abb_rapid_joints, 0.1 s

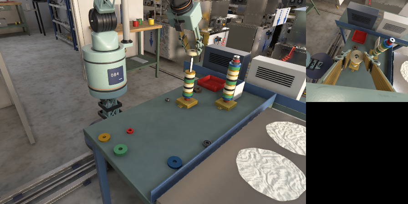R joints 4 27 116 42 56 46, 651 142 324, -10 56 -82, 98 17 0, 53. Torso joints 162. Camera 1252 -669 609, -63 58 -52, 67 75 2
MoveAbsJ [4.3,27.2,115.6,42.4,55.6,45.5], vmax, fine, tool0;
g_MoveTo 53.0;
Set_torso [162.2];

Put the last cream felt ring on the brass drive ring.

MoveAbsJ [4.3,27.4,115.6,42.5,55.4,45.2], vmax, fine, tool0;
g_MoveTo 43.4;
